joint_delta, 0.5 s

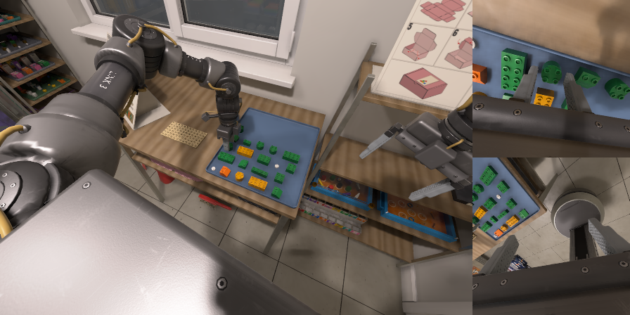R joints 135 22 -130 115 -41 32 -157, 468 -131 286, -5 21 -98, -32 -93 -18, 110. L joints 96 36 -124 88 -60 6 62, 554 331 34, 0 0 -100, 99 16 0, 41. Torso joints 713. Camera 115 38 622, 53 31 -79, 51 -86 0

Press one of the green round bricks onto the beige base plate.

L485496499487509494494460
